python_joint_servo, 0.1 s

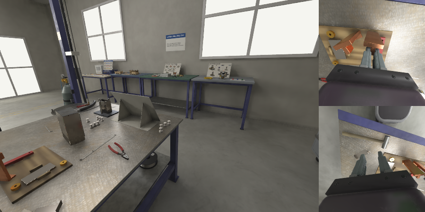R joints 10 30 36 112 -2 2 -20, 342 -239 212, 0 0 -100, -21 98 0, 36. L joints -14 60 26 66 -1 28 -4, 507 78 147, 0 1 -100, 33 95 1, 12. Torso joints 812. Base. Camera 246 -823 527, 90 29 -33, 30 -95 -2
right.servo_j([0.174, 0.521, 0.635, 1.947, -0.041, 0.040, -0.343])
right.gripper.move(0.036)
left.servo_j([-0.246, 1.041, 0.447, 1.160, -0.012, 0.490, -0.074])
left.gripper.move(0.012)
torso.move(0.812)
base.move(0.000, 0.000, 0.000)

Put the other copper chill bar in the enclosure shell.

right.servo_j([0.133, 0.530, 0.633, 1.932, -0.035, 0.048, -0.309])
left.servo_j([-0.246, 0.933, 0.446, 1.229, -0.013, 0.533, -0.074])
left.gripper.move(0.000)
